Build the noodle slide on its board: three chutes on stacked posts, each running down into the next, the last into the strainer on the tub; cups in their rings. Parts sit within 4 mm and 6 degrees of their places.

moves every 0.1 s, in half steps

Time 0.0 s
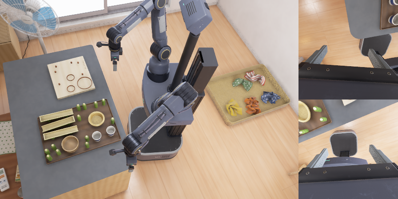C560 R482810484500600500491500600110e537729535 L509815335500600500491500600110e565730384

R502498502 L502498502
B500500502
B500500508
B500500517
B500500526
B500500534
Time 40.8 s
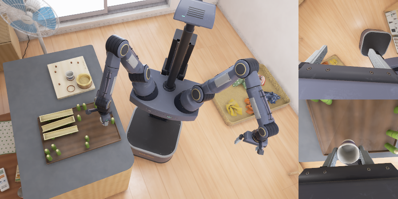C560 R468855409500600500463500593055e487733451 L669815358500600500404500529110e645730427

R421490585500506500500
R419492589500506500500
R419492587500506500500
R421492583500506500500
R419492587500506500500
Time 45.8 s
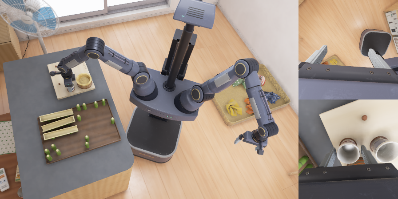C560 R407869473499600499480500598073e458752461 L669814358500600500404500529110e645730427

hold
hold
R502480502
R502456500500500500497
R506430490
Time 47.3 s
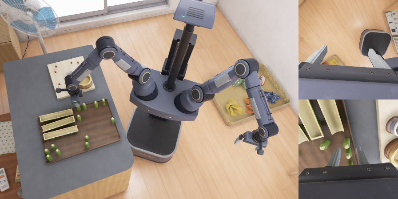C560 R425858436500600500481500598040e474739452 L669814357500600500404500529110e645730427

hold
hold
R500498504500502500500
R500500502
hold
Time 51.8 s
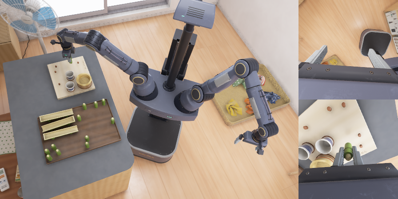C560 R403853520500600500506500600021e455756477 L669814358500600500404500529110e645730427

R484536561500506500500
R493546536
R497546518
R500528504
hold
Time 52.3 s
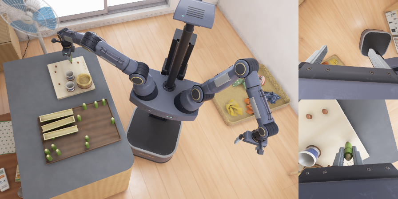C560 R400863529500600499508500600021e449765483 L669814358500600500404500529110e645730427

hold
hold
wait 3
R502498498
hold
hold
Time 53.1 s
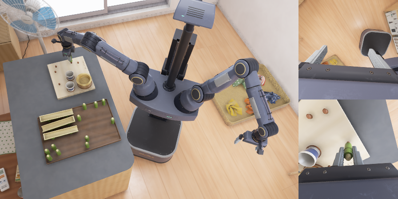C560 R400863529500600500508500600021e449765482 L669814358500600500404500529110e645730427

hold
R502500500
R502504500
R502508500
R502510500
R502510500
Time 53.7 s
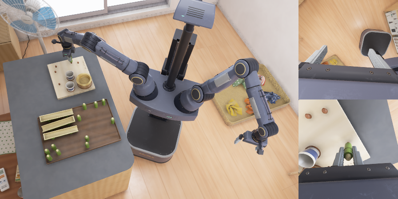C560 R400865529500600500508500600021e449766483 L669814358500600500404500529110e645730427

R502508500
R502508500
R500508500
R500510500
R502510500
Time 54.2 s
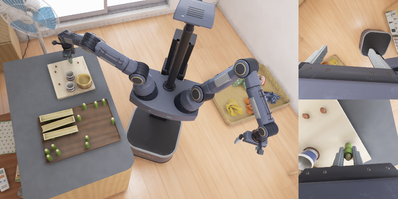C560 R400867529500600500508500600021e448767483 L669814358500600500404500529110e645730427

R502510500
R502508500
R500506500
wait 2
R500502500500500500519
hold
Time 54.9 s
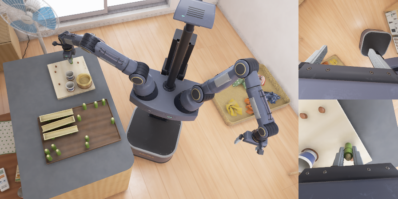C560 R401869529500600500508500600021e447768483 L669814358500600500404500529110e645730427

hold
hold
hold
R502498500
R502492500
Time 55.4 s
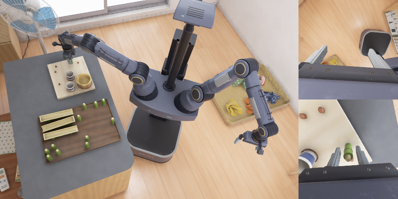C560 R400870529500600500508500600040e447768483 L669814358500600500404500529110e645730427

R502472500
R502446498
R504418494
R509406482
R520424453
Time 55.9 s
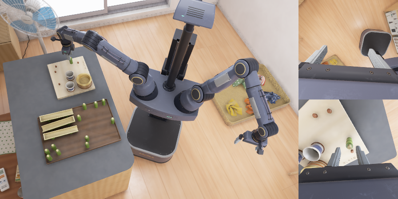C560 R401854527500600500508500600040e452759480 L669814358500600500404500529110e645730427

R531454421
R537482403
R539500401
R540508399
R542510397
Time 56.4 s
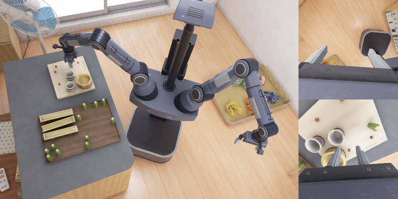C560 R410850503500600500508500600040e464745470 L669814358500600500404500529110e645730427

R542510395500498500500
R540510397
R540510397
R542510395
R542508397
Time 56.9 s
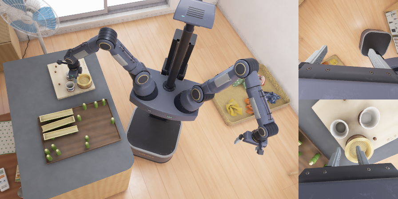C560 R421852475500600500507500600040e474738465 L669814358500600500404500529110e645730427

R540508397
R540510395
R540510397
R539508401498498500500
R537510409
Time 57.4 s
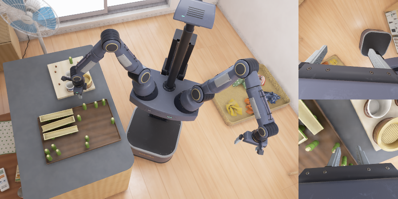C560 R431855448500600500507500600040e479735460 L669814357500600500404500529110e645730427

R526516435
R515520463
R507514484
hold
hold
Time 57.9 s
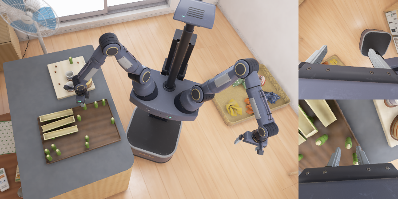C560 R435859438500600500507500600040e478736455 L669814357500600500404500529110e645730427

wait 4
R500500502
hold
hold
hold
R500518502
R500536502
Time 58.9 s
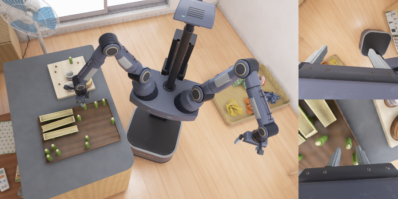C560 R435860438500600500507500600040e477737454 L669814358500600500404500529110e645730427

R500546502
R500546502
R502540502
R502532502500500500460
R500520502
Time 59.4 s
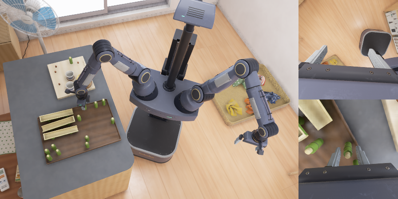C560 R435871438500600500507500600040e469743449 L669814357500600500404500529110e645730427

R500508500
hold
R502500502
hold
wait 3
R500474504
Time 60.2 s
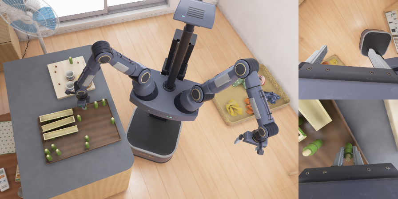C560 R435872438500600500506500600021e469744448 L669815357500600500404500529110e645730427

R500446508
R495422524
R490414546
R483426571500502500500
R477450593
